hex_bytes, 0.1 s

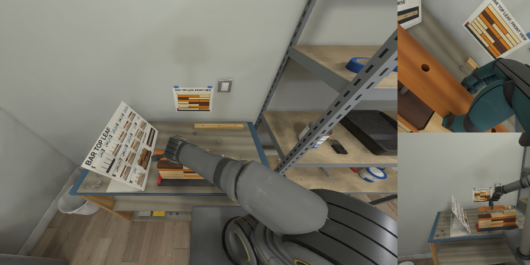R -75 482 325, -2 100 2, 1 -2 100, 35, tips 12 15 104, 17 62 105, 4 62 105. Base. Head 0 47. Camera 713, 0 73 68, 100 0 0

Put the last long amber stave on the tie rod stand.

7FF7FE826800800800C1580C80C801800800800800800800800800800800800
